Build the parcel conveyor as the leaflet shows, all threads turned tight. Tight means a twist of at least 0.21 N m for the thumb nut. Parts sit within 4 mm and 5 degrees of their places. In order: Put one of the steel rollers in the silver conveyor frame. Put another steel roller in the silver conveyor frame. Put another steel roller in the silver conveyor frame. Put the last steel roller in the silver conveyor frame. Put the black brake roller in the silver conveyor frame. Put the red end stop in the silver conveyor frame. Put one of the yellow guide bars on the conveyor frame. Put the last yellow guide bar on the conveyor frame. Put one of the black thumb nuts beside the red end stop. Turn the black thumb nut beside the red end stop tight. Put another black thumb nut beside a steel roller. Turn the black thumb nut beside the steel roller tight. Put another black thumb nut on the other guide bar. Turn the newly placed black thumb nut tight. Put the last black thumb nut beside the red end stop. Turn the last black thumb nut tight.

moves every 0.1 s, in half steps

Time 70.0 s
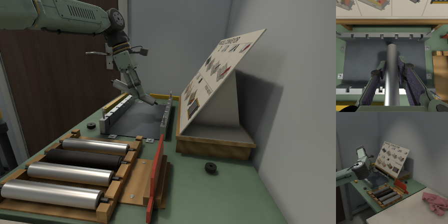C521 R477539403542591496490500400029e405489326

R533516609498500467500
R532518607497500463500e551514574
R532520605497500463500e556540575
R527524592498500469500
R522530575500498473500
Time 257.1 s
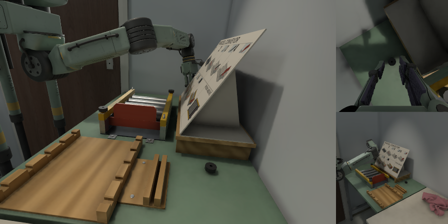C521 R537548461524596484442500418037e477491393

hold
hold
hold
R502516499
R502534499501502502500
R502552499
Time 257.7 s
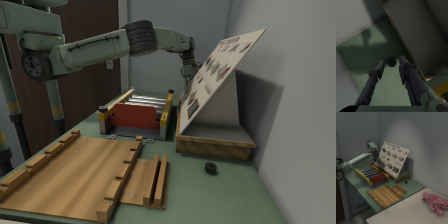C521 R537552461523596484442500419037e477493393

R501556502
R501542502
R500524500
hold
R500502500
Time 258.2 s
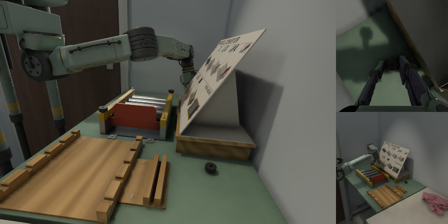C521 R537560461523596484442500419037e479497393

R500500500500500500478
hold
hold
hold
hold
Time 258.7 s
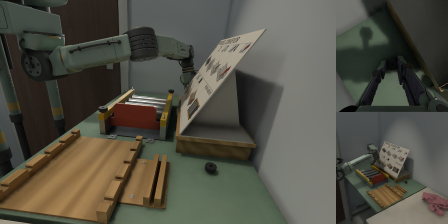C521 R537560461523596484442500419026e479497393

hold
hold
hold
hold
hold
R498494501
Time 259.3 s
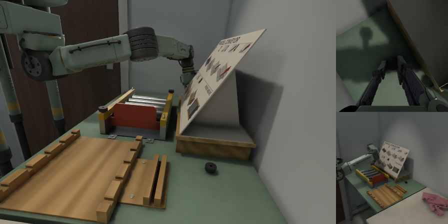C521 R537560461523596484442500419025e479497393

R492486501500498500500
R474472504500494500500
R454462506500490500500
R427456509500484500500
R404454510500478500500
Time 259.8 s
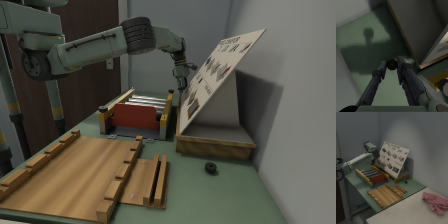C521 R524551463525596487450501413025e476492389

R396456508499474503500
R392460503499470503500e484480463
R392466491499460503500e492514450
R390472477499452503500e489518439
R391476468499448503500e479506433
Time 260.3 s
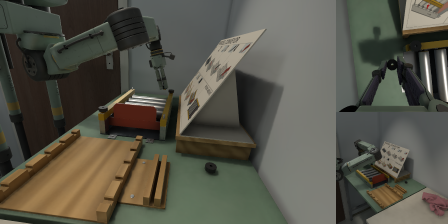C521 R495542461529596496485500401025e472489376

R388476465499442503500e474504431
R392478463499442503500e475510435
R389480462499442503500e475514441
R399482465499448503500e472506446
R407482467499452503500e472504452
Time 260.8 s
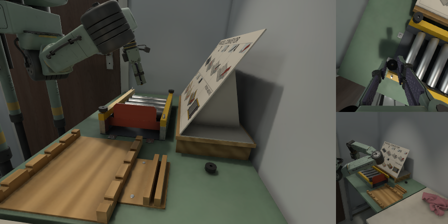C521 R466536451528595510535499406025e464490358

R436488477499464503500
R460494488499478503500
R482498495499490503500
hold
hold
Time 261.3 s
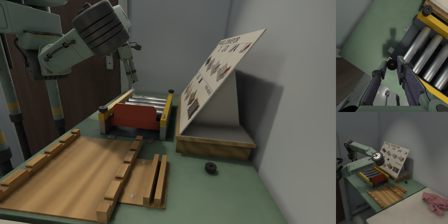C521 R458535449525596513548499412025e462491354

R500500500
hold
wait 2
R500502500501500497500
R498504501504500494500
R497508503506500494500
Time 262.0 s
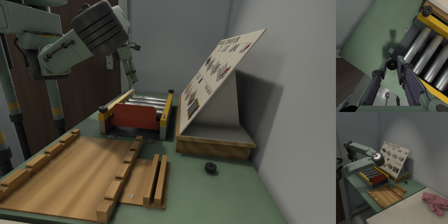C521 R458535449528595515548500412025e461492353

R499510503
R500510500
R500510500
R500510500
R500510500
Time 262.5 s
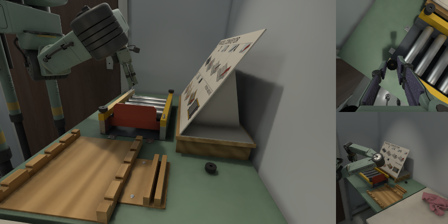C521 R458538449529594516548500412025e461493352

R500510500
R500510500
R500510500
R500510500
R500510500
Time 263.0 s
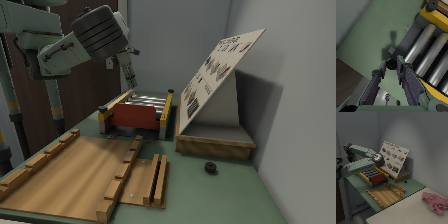C521 R458541449529595516548500412025e462494352

R500510500
R500508500
hold
hold
R500500500
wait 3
R500500500500500500510
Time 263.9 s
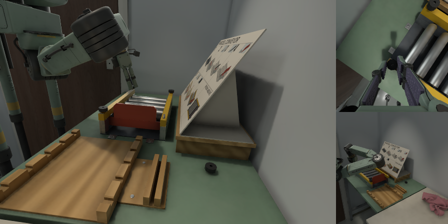C521 R458542449529594516548500412025e462494352

R500500500500500500507
hold
hold
R500502500499500503500
R501504502494500508500
